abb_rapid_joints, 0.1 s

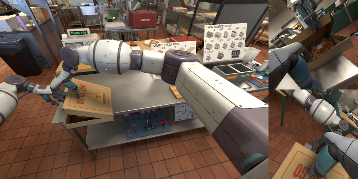R joints 103 10 -85 82 92 -62 -19, 675 246 165, -1 -9 -100, 2 100 -9, 52, tips 21 21 153, 34 94 154, 9 94 155. L joints 72 45 -46 58 118 -85 -90, 772 354 46, 2 -35 -94, -2 94 -35, 54, tips 21 -7 153, 21 -109 155, 8 -54 93. Torso joints 497. Base. Head -11 42. Camera 185 -17 610, 72 -15 -67, -20 -98 0
T_ROB_R: MoveAbsJ [102.8,9.8,-84.9,82.3,91.9,-62.4,-19.1], vmax, fine, tool0;
T_ROB_R: g_MoveTo 52.2;
T_ROB_R: Set_thumb [21.4,21.4,153.5];
T_ROB_R: Set_index [33.6,93.6,154.4];
T_ROB_R: Set_middle [9.0,94.3,154.6];
T_ROB_L: MoveAbsJ [72.4,45.3,-45.6,58.3,117.9,-84.9,-89.6], vmax, fine, tool0;
T_ROB_L: g_MoveTo 54.1;
T_ROB_L: Set_thumb [21.2,-7.1,152.8];
T_ROB_L: Set_index [21.0,-109.0,154.6];
T_ROB_L: Set_middle [8.5,-54.2,93.3];
Set_torso [496.6];
Set_base [0.0,0.0,0.0];
Set_head [-11.5,42.4];

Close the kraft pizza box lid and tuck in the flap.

T_ROB_R: MoveAbsJ [102.5,7.6,-87.0,79.9,90.2,-64.0,-18.8], vmax, fine, tool0;
T_ROB_R: g_MoveTo 49.8;
T_ROB_R: Set_thumb [21.4,22.4,153.5];
T_ROB_R: Set_index [34.4,92.6,154.3];
T_ROB_R: Set_middle [9.0,92.8,153.9];
T_ROB_L: MoveAbsJ [72.5,45.2,-46.3,58.3,116.7,-84.6,-89.4], vmax, fine, tool0;
T_ROB_L: g_MoveTo 39.3;
T_ROB_L: Set_thumb [21.3,-7.1,152.8];
T_ROB_L: Set_index [22.2,-100.4,154.9];
T_ROB_L: Set_middle [8.5,-54.2,93.4];
Set_base [0.1,0.0,0.0];
